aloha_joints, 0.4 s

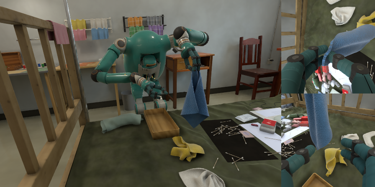R joints 61 52 -44 111 1 -34 146, 628 -72 292, 81 50 -30, 53 -85 1, 47, tips 0 -33 146, 12 31 147, -12 31 147. L joints 117 42 -65 78 50 -79 70, 745 59 444, 67 2 -74, -73 -13 -67, 0, tips 0 5 146, 12 -8 148, -12 -9 148. Torso joints 301. Base. Camera 1448 -365 597, -93 19 -32, 22 97 -6
[2.039, 0.740, -1.141, 1.363, 0.880, -1.375, 1.226, 0.00, 0.000, 0.005, 0.146, 0.012, -0.008, 0.148, -0.012, -0.009, 0.148, 1.056, 0.913, -0.767, 1.942, 0.012, -0.601, 2.550, 0.37, 0.000, -0.033, 0.146, 0.012, 0.031, 0.147, -0.012, 0.031, 0.147, 0.301, 0.000, 0.000, 0.000]

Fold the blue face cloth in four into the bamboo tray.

[2.039, 0.741, -1.141, 1.363, 0.880, -1.375, 1.226, 0.00, 0.000, -0.005, 0.141, 0.012, 0.002, 0.144, -0.012, 0.003, 0.143, 1.056, 0.913, -0.767, 1.942, 0.012, -0.601, 2.550, 0.37, 0.000, -0.033, 0.146, 0.012, 0.031, 0.147, -0.012, 0.031, 0.147, 0.301, 0.000, 0.000, 0.000]
